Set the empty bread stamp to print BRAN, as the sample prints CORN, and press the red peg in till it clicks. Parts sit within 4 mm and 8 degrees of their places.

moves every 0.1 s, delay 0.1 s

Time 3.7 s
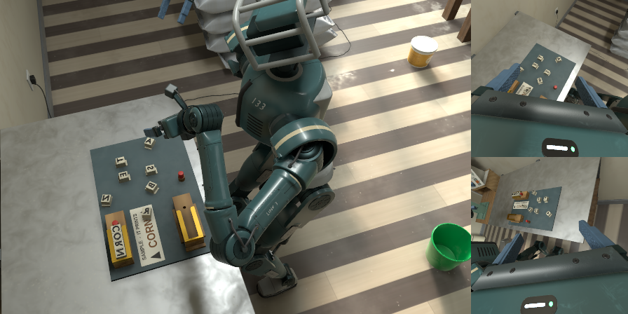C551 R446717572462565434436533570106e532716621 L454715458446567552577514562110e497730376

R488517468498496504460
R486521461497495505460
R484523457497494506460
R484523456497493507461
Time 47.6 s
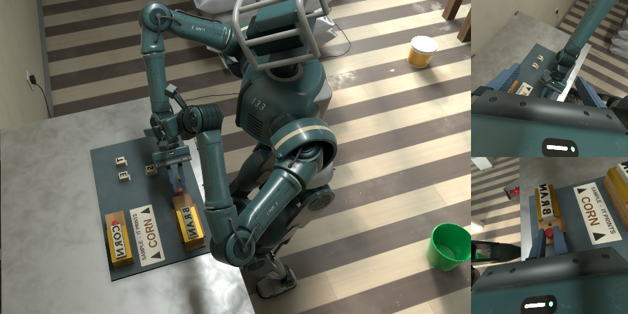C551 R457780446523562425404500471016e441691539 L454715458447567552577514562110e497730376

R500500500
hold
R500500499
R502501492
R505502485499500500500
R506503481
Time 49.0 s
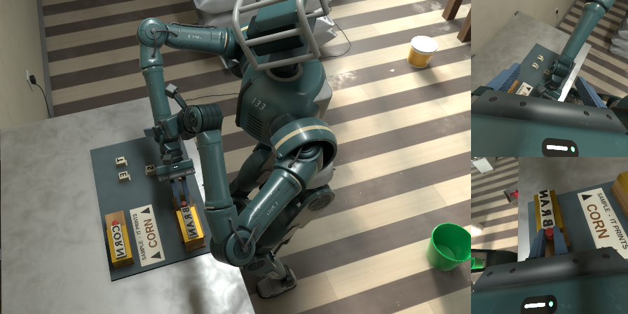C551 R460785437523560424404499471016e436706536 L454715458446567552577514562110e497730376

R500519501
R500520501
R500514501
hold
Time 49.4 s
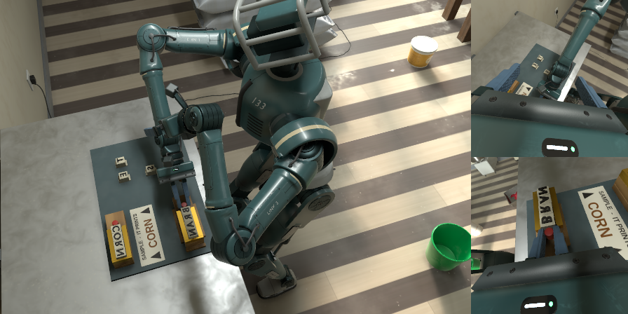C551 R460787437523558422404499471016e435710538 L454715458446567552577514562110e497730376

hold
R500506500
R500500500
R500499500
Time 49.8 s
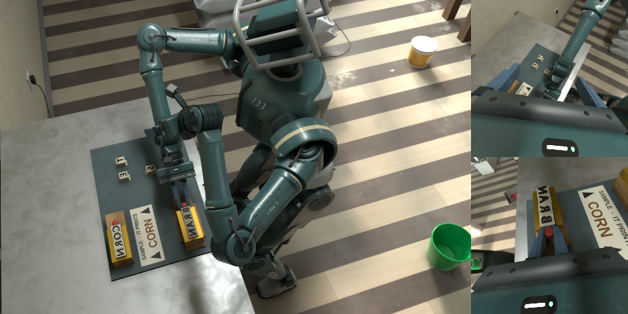C551 R460787437523560423404499471016e436708537 L454716458446567552577514562110e497730376

R500499500501500500511
hold
hold
hold
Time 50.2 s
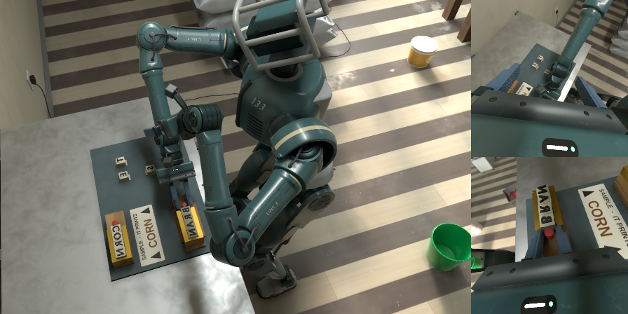C551 R460787437523561424404500471027e436706536 L454715458447567552577514562110e497730376

R500498501
R498490504
R496481509500500500533
R495473516
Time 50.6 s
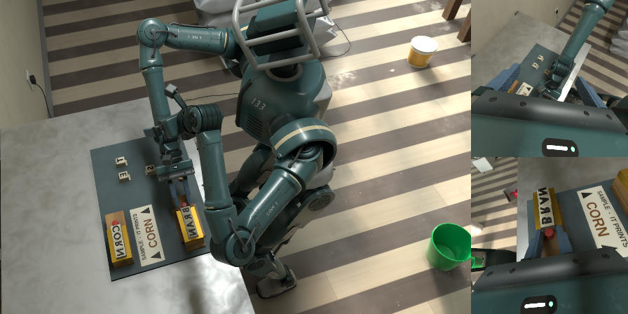C551 R459781440523561424404499471033e438699536 L454715458447567552577514562110e497730376

R493468523
R491468526
R492471526e521462515
R493477522501500500500e515475518
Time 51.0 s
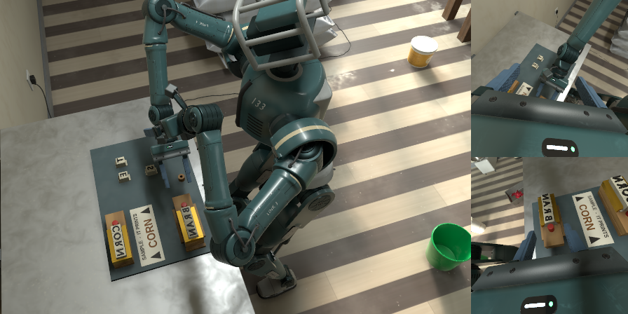C551 R456769450523561424404499471060e447680541 L454715458447567552577514562110e497730376

R495483517e510484516
R497492509e505492509
R499498502
hold
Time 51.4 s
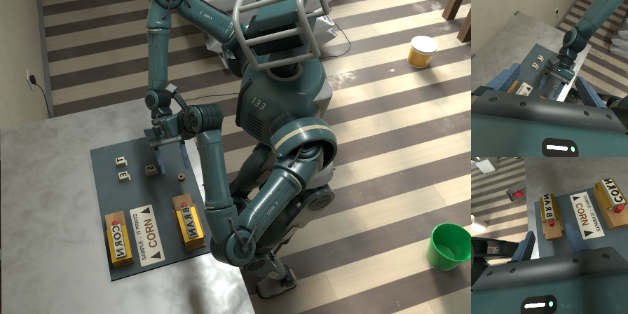C551 R454764454523561424404499471060e450675546 L454715458446567552577514562110e497730376

hold
hold
hold
hold
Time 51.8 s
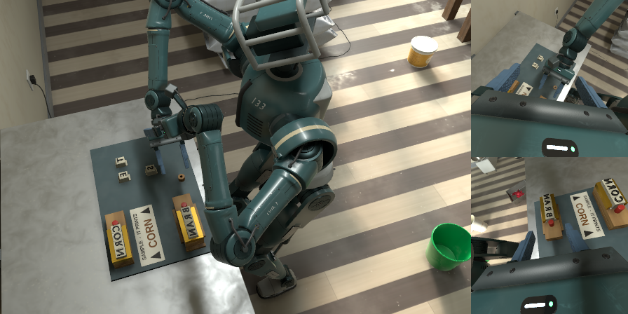C551 R454764454523561424404499470060e450675545 L454715458447567552577514562110e497730376

hold
hold
hold
hold
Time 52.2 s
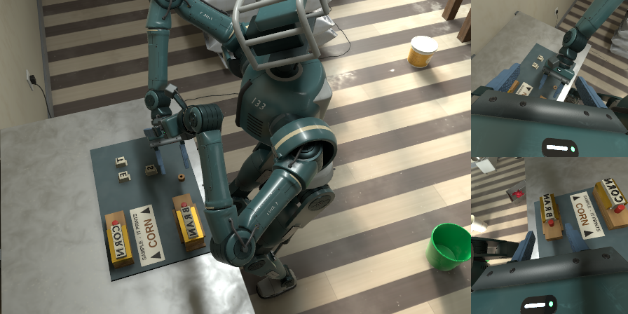C551 R454764454523561424404499471060e450675545 L454715458447567552577514562110e497730376

done
